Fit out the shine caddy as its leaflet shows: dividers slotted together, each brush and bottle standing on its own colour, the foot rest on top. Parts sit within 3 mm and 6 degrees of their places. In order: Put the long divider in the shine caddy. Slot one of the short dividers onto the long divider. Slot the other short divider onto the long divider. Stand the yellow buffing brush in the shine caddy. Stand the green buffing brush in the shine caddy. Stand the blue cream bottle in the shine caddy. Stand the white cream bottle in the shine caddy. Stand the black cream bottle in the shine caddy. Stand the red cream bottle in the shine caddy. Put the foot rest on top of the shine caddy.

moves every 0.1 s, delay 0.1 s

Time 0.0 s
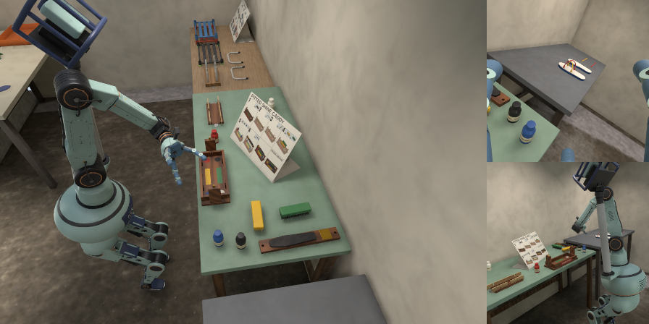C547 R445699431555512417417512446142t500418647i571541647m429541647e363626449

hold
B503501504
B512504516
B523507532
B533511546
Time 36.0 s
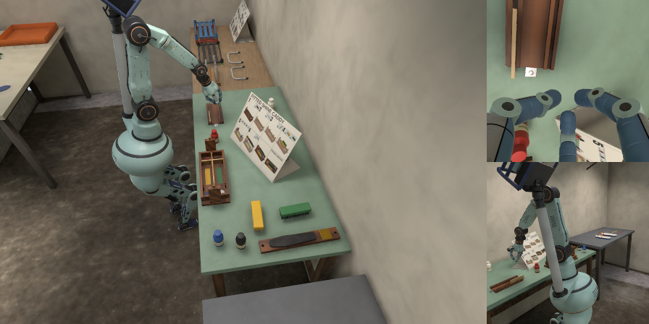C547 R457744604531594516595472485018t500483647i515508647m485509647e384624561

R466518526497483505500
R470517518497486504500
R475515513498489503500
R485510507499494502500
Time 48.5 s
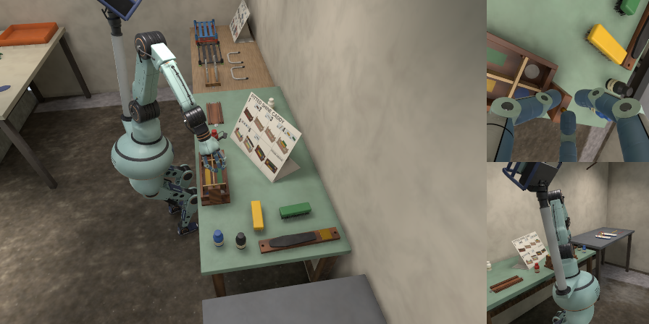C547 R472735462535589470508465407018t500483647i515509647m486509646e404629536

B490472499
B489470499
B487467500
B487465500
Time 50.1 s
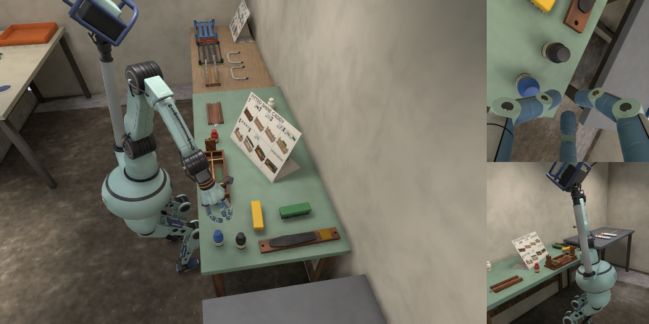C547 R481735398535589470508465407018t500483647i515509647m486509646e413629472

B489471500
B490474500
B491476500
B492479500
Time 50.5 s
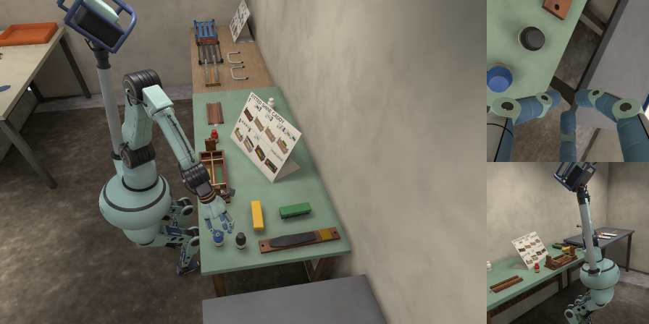C547 R483735384535589470508465407018t500483647i515509647m486509646e415629459

B494482500
B495486500
B496489500
B497493500
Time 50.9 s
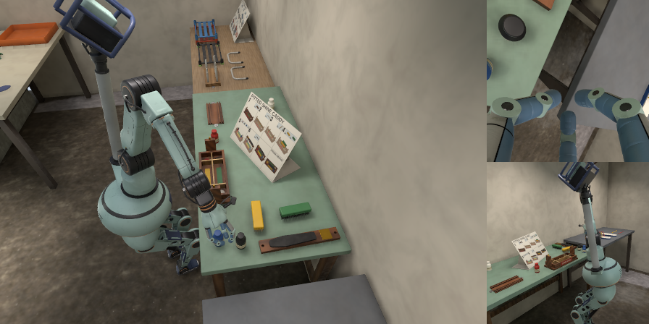C547 R485735376535589470508465407018t500483647i515509647m486509646e417629450

B498496500
hold
hold
hold
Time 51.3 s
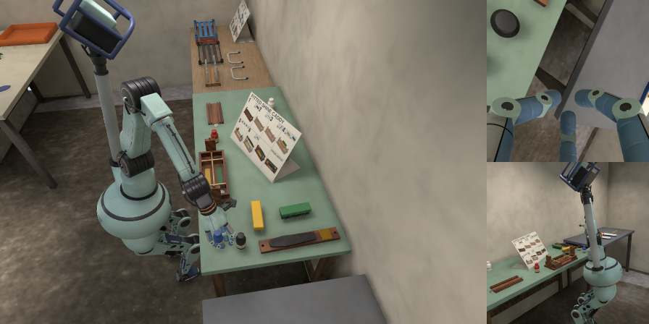C547 R485735373535589470508465407018t500483647i515509647m486509646e417629448

hold
R501500502500499500500t500499500i501500500m499500500
R506501515499491503500t500487500i512506500m488506500
R512501529497483505500t500475500i522512500m478512500
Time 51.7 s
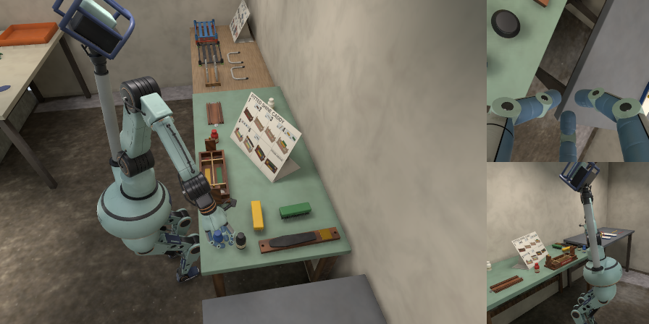C547 R485735374535589470508465407018t500483647i515509647m485509646e417629448

R516502539496477506500t500474500i523513500m477513500
R518503542495475506500
R518505542494474505500m492505500
R518506544494474504500
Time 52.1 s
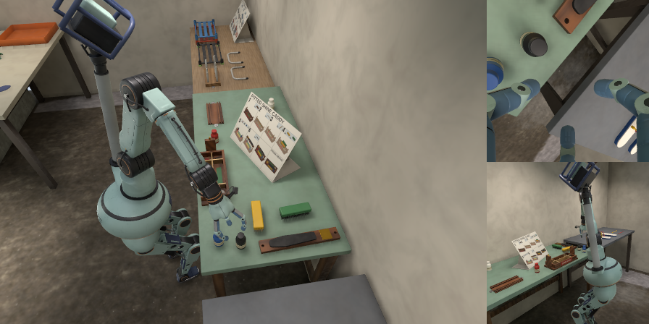C547 R491736389536590475539461416069t500456647i537521647m463521647e416628453

R518507544494474502500i501501500
R518508542493474502500
R518510542493474503500
R518511542495474504500
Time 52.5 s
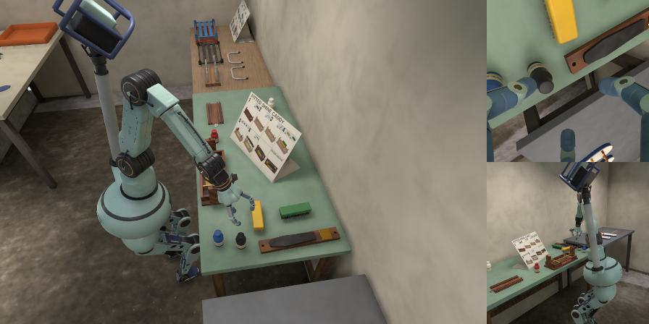C547 R499739408540589480569456442075t500454647i540523647m461523647e416628457

R518512541496474506500
R517512538497475509500
R517512536498476512500
R516513534498478514500
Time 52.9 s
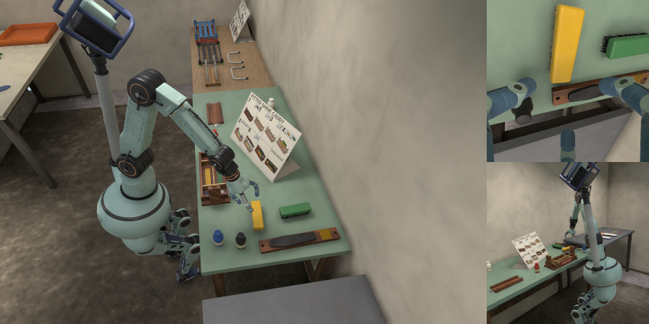C547 R506744426538592489589461476075t500454647i539523647m460523647e420630459

R514512530499481513500
R512510525500483511500
R507505514500490506500
hold
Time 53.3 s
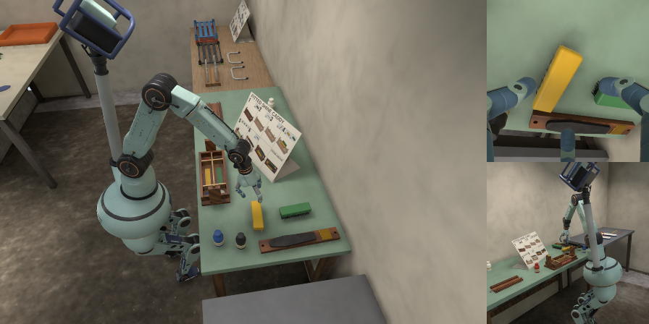C547 R511750440522598495598479505075t500454647i539523647m460523647e430635460

hold
hold
R504510492501500504500
R509520483502500508500
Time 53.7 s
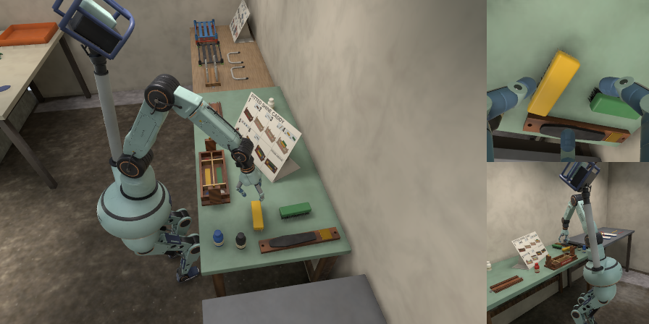C547 R512750441520598496598480508075t500454647i539523647m460523647e431635460

R513527477503501511500
R512530476503501511500
R509530481502500508500
R506528487501500506500
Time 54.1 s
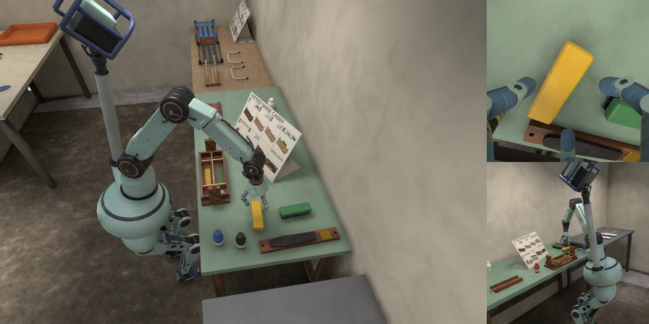C547 R516761432506600500600494507075t500454647i539523647m460523647e445645454

R503525493
R502521497
R501512500
hold
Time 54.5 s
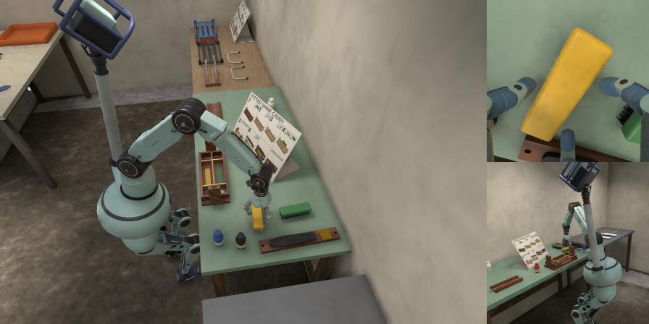C547 R518772429500600501600500507075t500454647i539523647m460523647e453653450

hold
hold
Rt500512500i490494500m510494500
hold
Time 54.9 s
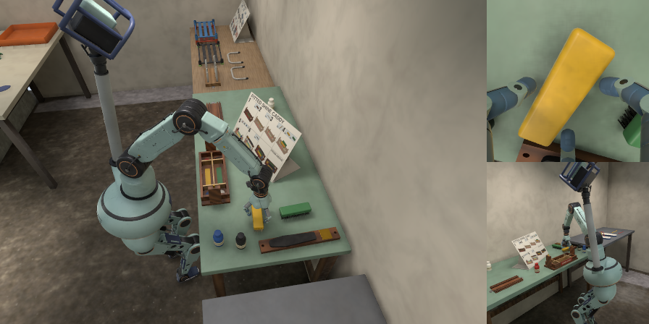C547 R518773429500600500600500507075t500454647i539523647m461523647e454653450

Rt500512500i489494500m511494500
Rt500501499i499499499m501499499
Rt500505498i497496498m503496498
Rt500507498i496495498m504495498
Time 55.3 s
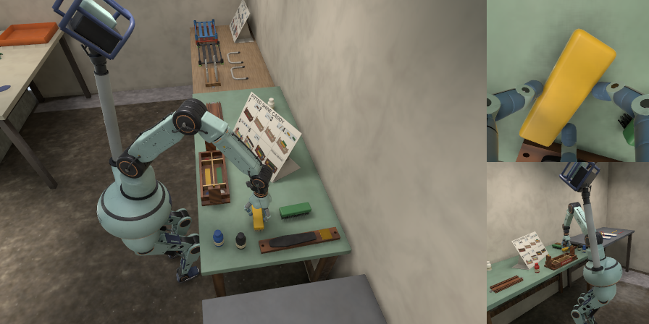C547 R518773429500600500600500507059t500461647i531519647m469520647e454653450

R498493502t500507498
R495479505500500498500t500509498i495494499m505494499
R487472514499500495500
R475475528498499490500m504494499
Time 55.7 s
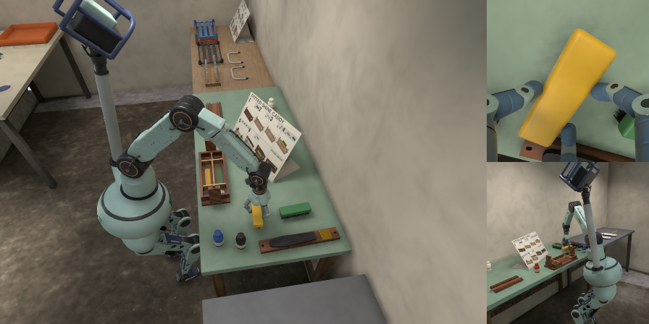C547 R516767431503600500600497507056t500462647i530518646m470519646e451650451

R467481540498499487500
R465484545499499486500i497493498
R468485549501499487500m502494498
R474486551503498489500
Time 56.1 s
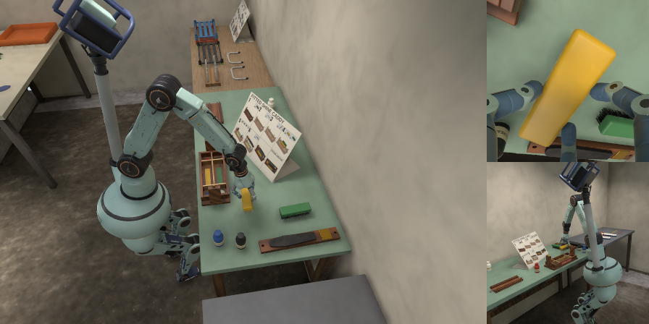C547 R503759447522597498597478509055t500462647i529518646m471518646e432636461

R476488552504498493500
R472490549504498498500i498494499m502494499
R467491548504498501500
R464492547504498503500
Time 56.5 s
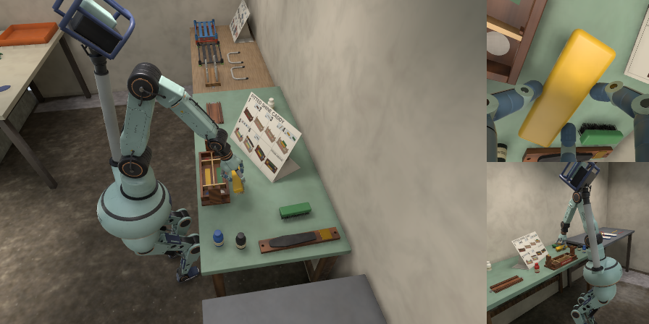C547 R491754469531595503595469510056t500461647i529518646m470518646e416628467

R462493545503498506500
R461495543502498510500i499493499m501494499
R460496541500499513500
R460497537499499514500
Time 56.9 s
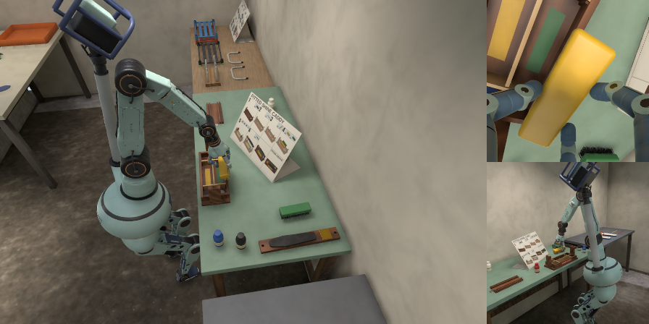C547 R474751488522597506597478511056t500461647i530518646m470518646e404625468

R462498532498499514500
R465499527497499512500
R472505520497499509500
R481513514498499507500
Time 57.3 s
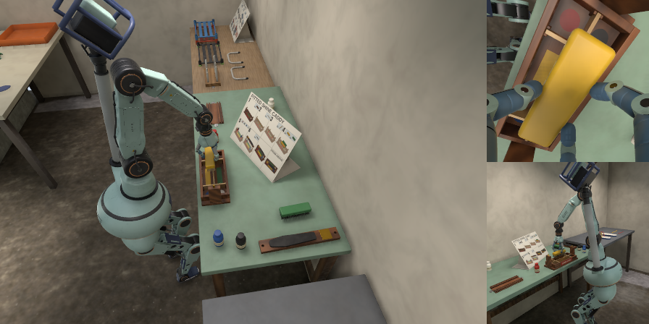C547 R457751501505600502599494513056t500461647i530517646m470518646e402625468

R490514508
R497508503
hold
hold
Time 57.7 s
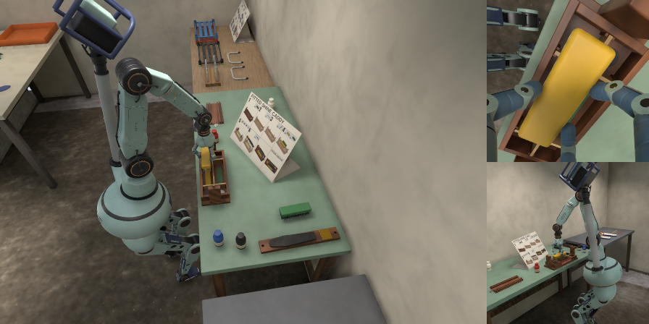C547 R453755503501600501599499514056t500461647i530517646m470518646e405626470

hold
R502503489
R503506478
R503509471
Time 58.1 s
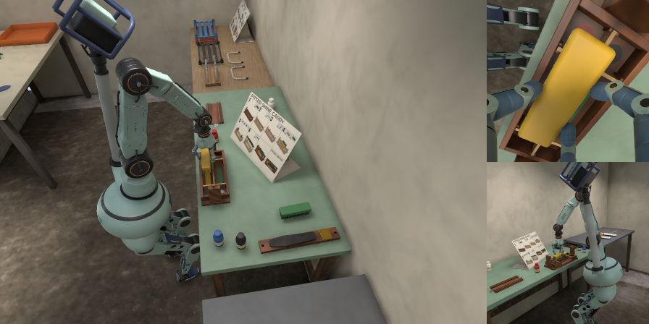C547 R454756500500600501599500514056t500461647i530517646m470518646e406626470

R503512471
R502517480
R501521492
R500521498
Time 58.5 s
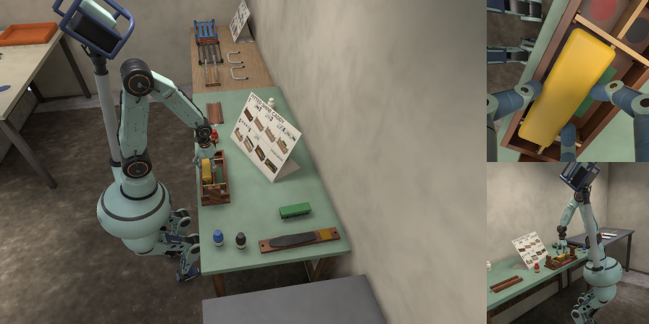C547 R455762490500600501599500514056t500461647i530517646m470518646e408627470

R500516499
R500508500
R500502500
hold
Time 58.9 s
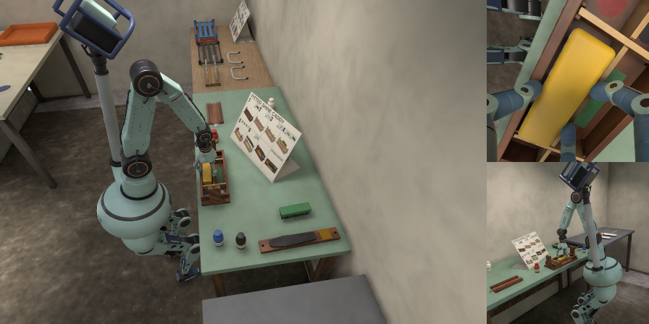C547 R455768490500600501599500514056t500461647i530517646m470518646e415629473

hold
Rt500505499i499497500m500497500
Rt500501500i499500500m501500500
Rt500498500i502501500m498501500
R500498500t500497500i503501500m497501500
R500484500
R503470499500501499500
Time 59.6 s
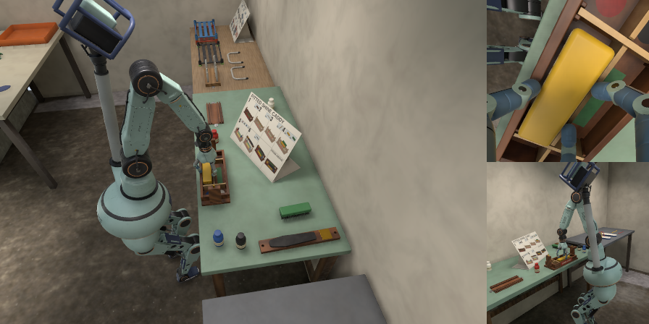C547 R455767490500600501599500514061t500458647i532519646m468519646e415629473

R518468492501507495500t500501500i503501500m498501500
R535473486503514491500m498501500
R548482481505519488500m498501501
R554489478506521486500m498501501
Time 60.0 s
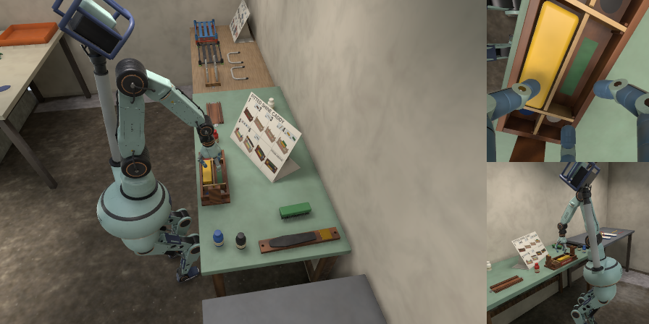C547 R466754486510599504599490499064t500459647i534520646m466520646e405626468

R555493476506521486500
R556493474505522486500i501501500
R555494472505522488500
R554495471505522490500
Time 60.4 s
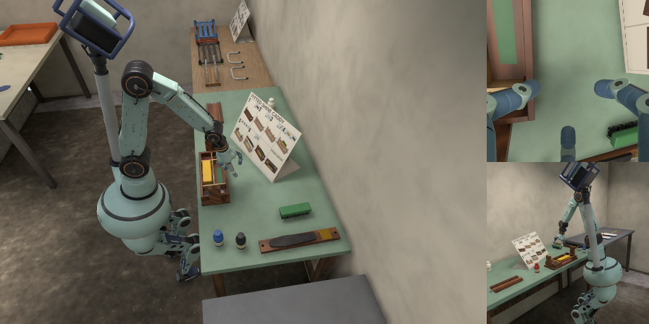C547 R490751476530595506590473467065t500459647i535520646m465521647e410627468

R553496470505522493500
R553497469505521495500
R554498470505521494500
R555499472506521493500
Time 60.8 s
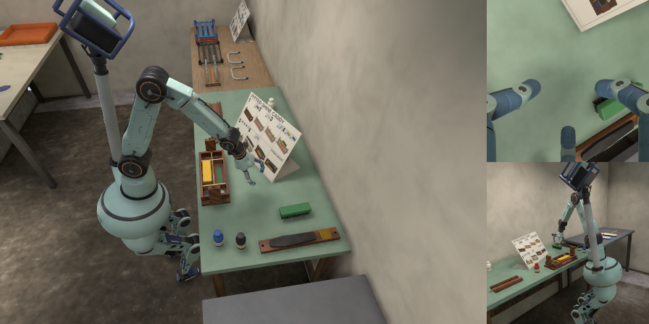C547 R514749463540592502573470438066t500459647i535521646m465521647e423631466

R557500473507521493500
R556501474507520496500
R555501475507520501500
R554501475507519507500
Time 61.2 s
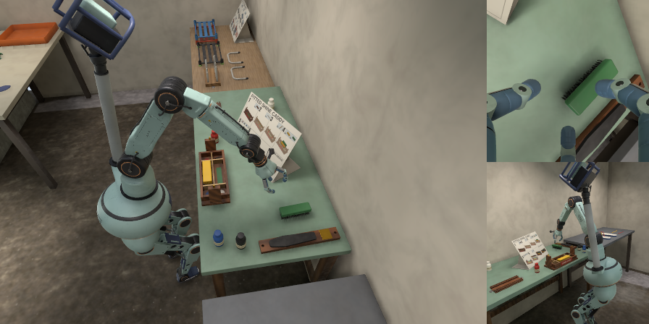C547 R538749452545589498548474416066t500459647i535521646m465521647e437639463

R549502477507518511500
R543502480506516513500
R536502483504513512500
R529501486503510510500
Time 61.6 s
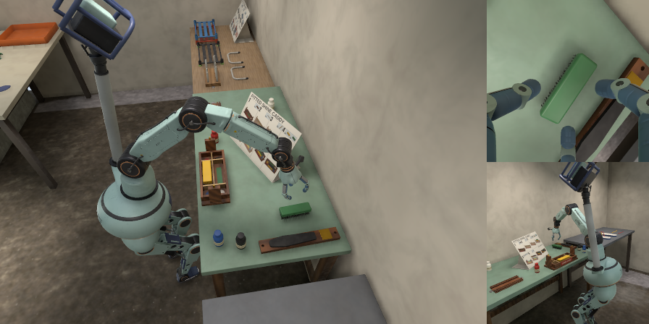C547 R558750443528596498528489405066t500459647i535521646m465521647e456656457

R516501493502506506500
R506500498
hold
hold
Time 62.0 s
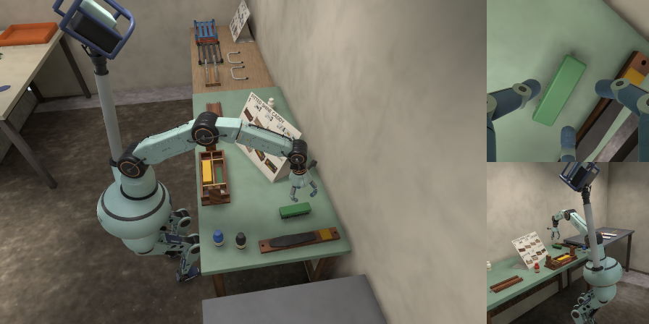C547 R563750440520598498522493403066t500459647i535521646m465521647e466670453

R498511495500500504500t500495500i504502501m495502500
R495522489501500509500
R494529485502501511500i504502500
R494530485502501511500
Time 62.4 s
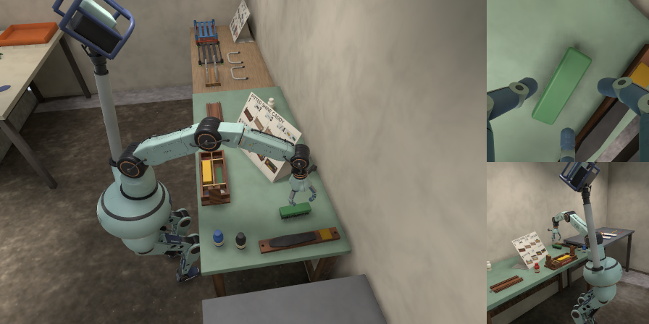C547 R562756437512599499522496403073t500455647i538522647m461522647e469674452

R496530489501500509500
R497528493500500506500
R498524496
R500519498500500501500
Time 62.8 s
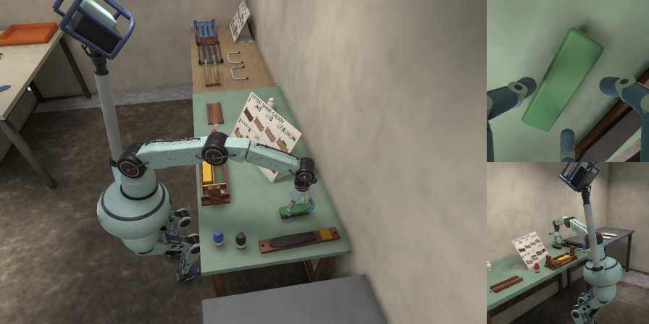C547 R559769433500600500522500402076t500454647i540523647m460523647e474689448

R500511500
R500504500
hold
hold
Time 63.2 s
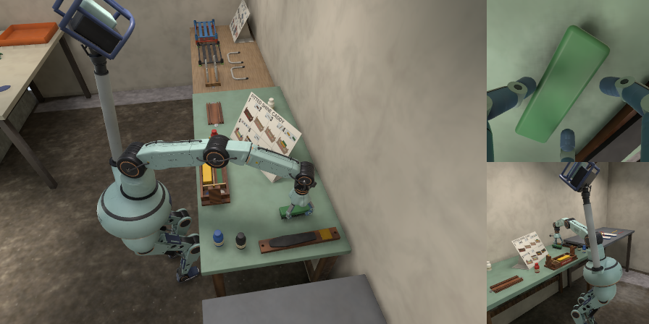C547 R559773432500600500522500402076t500454647i540523647m460523647e475693447

Rt500512500i490494500m511494500
hold
Rt500499500i490494500m511494500
Rt500501499i499500499m501499499
Rt500507498i498498499m502497498
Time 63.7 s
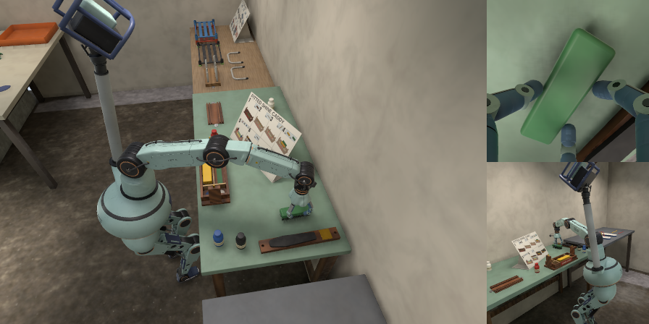C547 R559773432500600500522500402059t500460647i532519647m469519647e475692447

Rt500512498i493496498m506496498
R498492502500499499500i493495498m507495498
R493478506499497496500i493494498m507494498
R486473512499494493500i496495498
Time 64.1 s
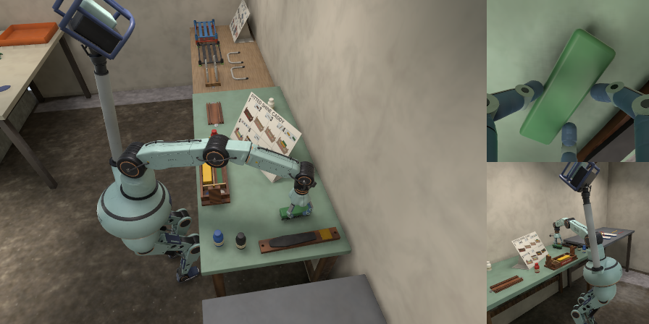C547 R559772433500600500522500403055t500462647i528519646m472519646e475691447

R478479518498490489500i497496499m504495498
R473486521497488487500
R466488526496485485500t500510498i497495499m504495499
R460490531496482484500
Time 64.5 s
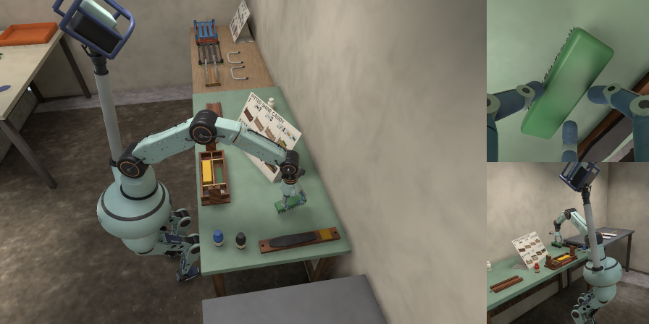C547 R551762439516599498535492406050t500463647i526518645m475518645e463664454

R454489536495480485500
R452489537494480489500
R450490539494478493500
R451491539495478497500
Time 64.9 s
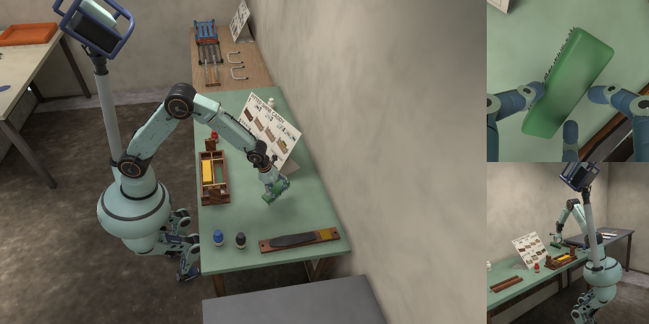C547 R533757454538592499556476421050t500464647i526518645m475518646e442643463

R452491540495478501500
R453492540495479504500
R455493541495479505500
R457493544495478505500
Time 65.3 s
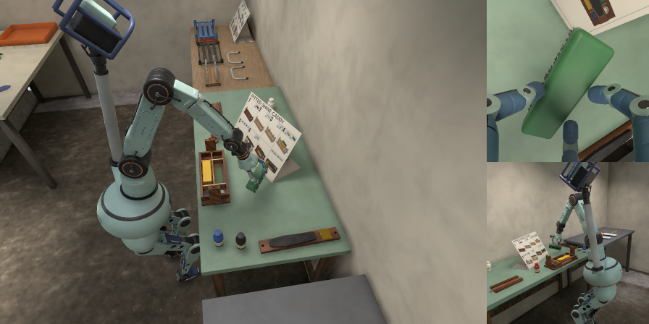C547 R512753471540592504578469445050t500464647i526518645m475518646e426633468

R458494545496477507500
R459495545495478510500
R459496541494479514500
R459496535493480516500
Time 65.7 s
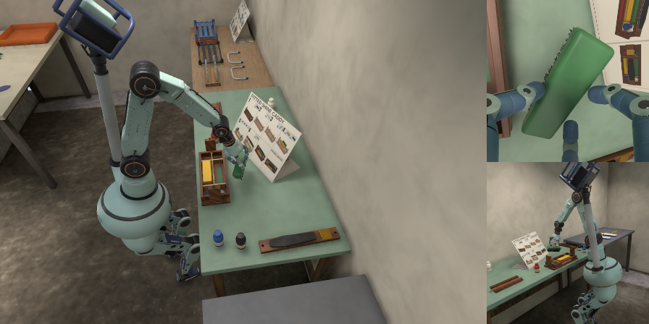C547 R493750490530595508593473476049t500464647i526518645m475518646e414628470

R460498530494481516500
R462500525494483515500
R470507518495487512500
R480515512497491508500
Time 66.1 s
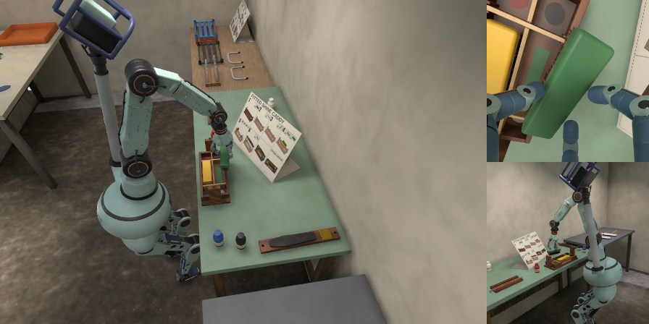C547 R475749503507600503600492506049t500464647i526518645m475518646e412628472

R490514507
R497506503500499502500
R500500500500500501500
hold
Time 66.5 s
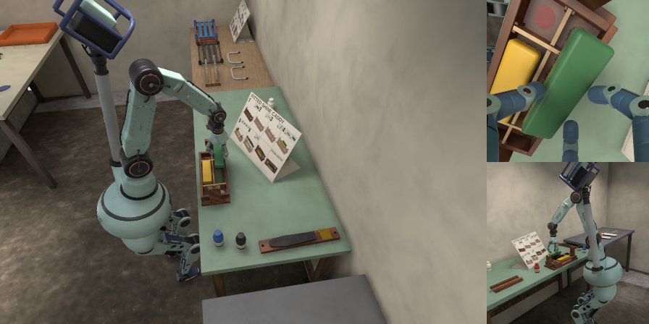C547 R469754506500600501599500514049t500464647i526518645m475518646e414629475

R500500499
R500502492
R500505482499500500500
R501508474498500500500
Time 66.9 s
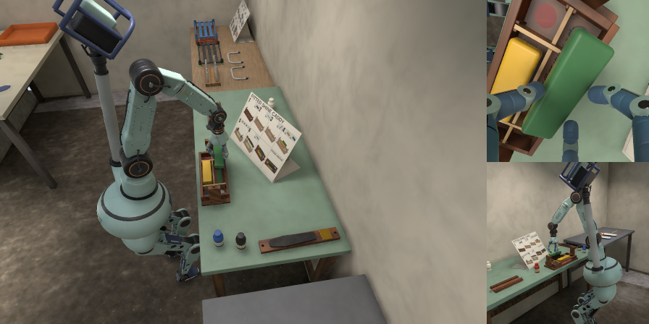C547 R469754504500600501599500514049t500464647i526518645m475518646e415629475

R501511469497500500500
R501516476
R500522488
R500522497
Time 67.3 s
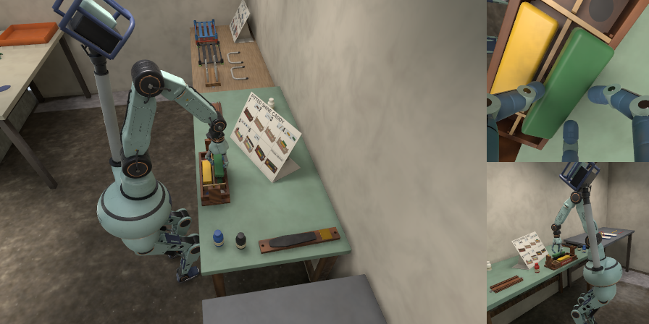C547 R470759493500600498599500514049t500464647i526518645m475518646e417630473

R500518499
R500511500
hold
hold
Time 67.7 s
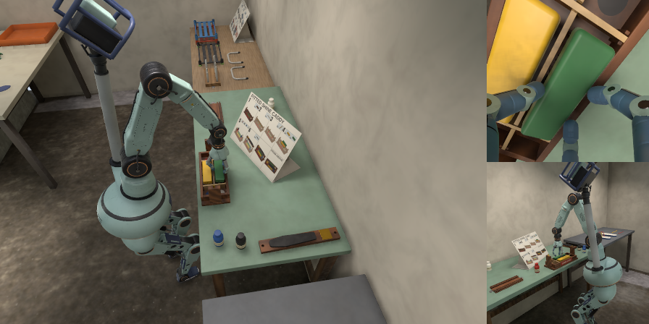C547 R470767492500600498599501514049t500464647i525518645m476518646e422632476

hold
Rt500501500i503502500m497502500
Rt500501500i505503501m495503501
Rt500501500
Ri505501501m495502501
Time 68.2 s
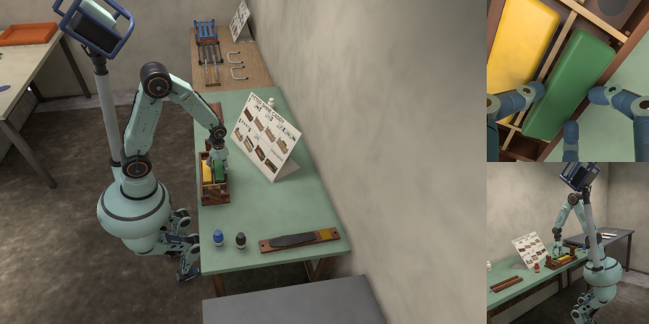C547 R470767492500600498599500514051t500463647i526519645m475519645e422632476

Ri506501501m495501501
Rt500501500i506500501m494501501
Ri506500501m495502501
Ri506501501m495503501
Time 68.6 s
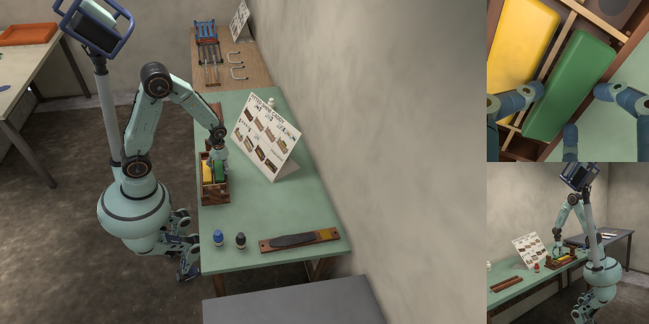C547 R470767492500600498599500514060t500463647i532522646m469522647e422632476

Ri505502501m496503501
Ri504504501m496503500
R500501500i503504500
Rm498502499
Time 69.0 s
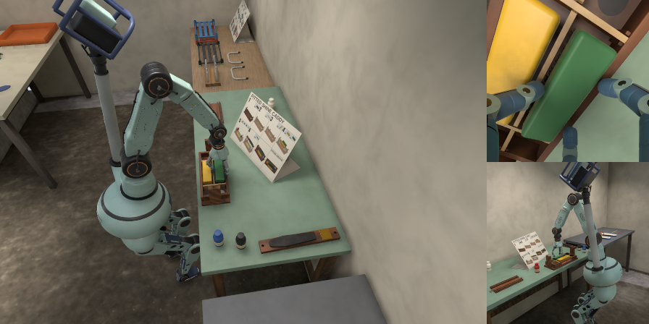C547 R470767492500600498599500514068t500463647i538524647m463525648e422633476

R501500500500500501500i502502499m497502499
R501501500500500504500i502502499
R501502500500500508500i503502499m496502500
R501502500501500510500m496502500
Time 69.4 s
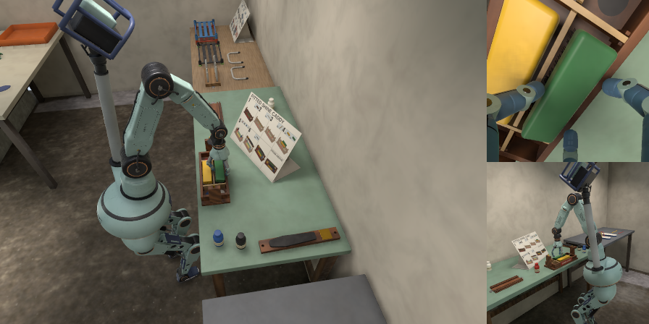C547 R470767492497600498599503514072t500463647i540527647m460527647e424633476

R502502500501500510500i503502500m496502500
Ri503502500
R500501500500500502500i503502500m497502500
Ri503501499m496503500
